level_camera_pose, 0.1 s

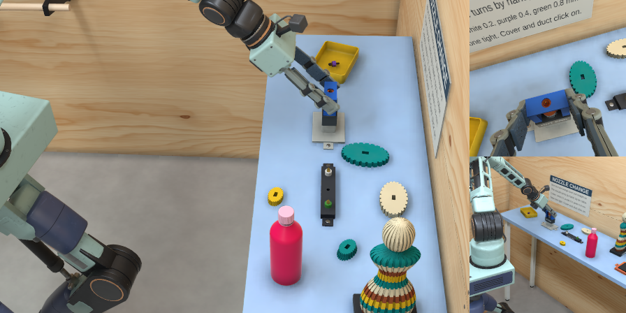R 138 916 1115, 69 72 -8, -11 0 -99, 53. Base. Camera 1723, -3 69 72, 100 5 0
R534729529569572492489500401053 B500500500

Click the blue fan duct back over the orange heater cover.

R534733529567574492489499401044
